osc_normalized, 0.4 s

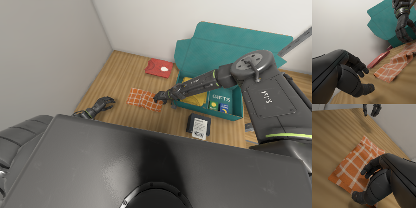R 412 38 839, 0 2 -100, 11 99 2, 39, tips 13 13 104, 17 65 105, 4 65 105, -11 66 103, -23 68 92. L 330 339 873, 55 -38 -74, -66 35 -67, 23, tips 13 -21 105, 18 -57 106, 3 -57 105, -11 -58 102, -24 -59 92. Base. Camera 111 13 1491, 40 7 -91, 18 -98 0

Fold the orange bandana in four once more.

[0.002, -0.001, -0.078, 0.031, -0.009, 0.000, 0.03, 0.000, 0.000, 0.000, 0.000, 0.000, 0.000, 0.000, 0.000, 0.000, 0.000, 0.000, 0.000, 0.000, 0.000, 0.000, 0.000, 0.000, 0.000, 0.000, 0.000, 0.000, 0.42, 0.000, 0.000, 0.000, 0.000, 0.000, 0.000, 0.000, 0.000, 0.000, 0.000, 0.000, 0.000, 0.000, 0.000, 0.000, 0.000, 0.000, 0.000]
